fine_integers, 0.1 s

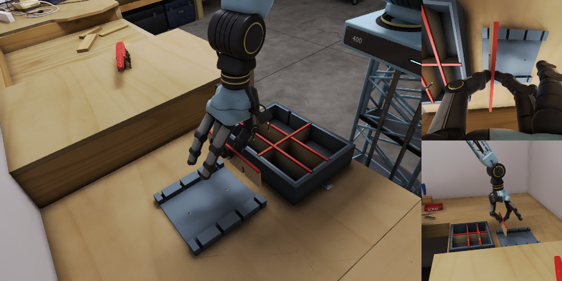R 677 88 141, 11 2 -99, 98 19 11, 0, tips 0 -12 175, 30 100 174, 0 11 177, -30 100 175. Camera 885 561 614, -24 -73 -65, -91 40 -12
67732,8843,14130,19567,23646,1274,0,0,-1154,17455,3034,9990,17437,0,1055,17707,-3034,9982,17451

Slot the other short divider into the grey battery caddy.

66866,8195,15506,20599,22698,1226,0,0,1403,16005,3034,9771,17569,0,-2964,15083,-3034,9766,17580
